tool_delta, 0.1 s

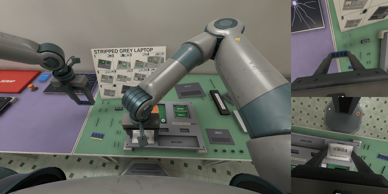R -10 493 165, 4 100 -1, -100 4 2, 99. L -316 454 326, 0 100 -1, 100 0 -4, 66. Base. Camera 558, 0 78 62, 100 0 0

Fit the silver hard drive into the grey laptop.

R500500500500500500510 L500500500500500500488 B500500500
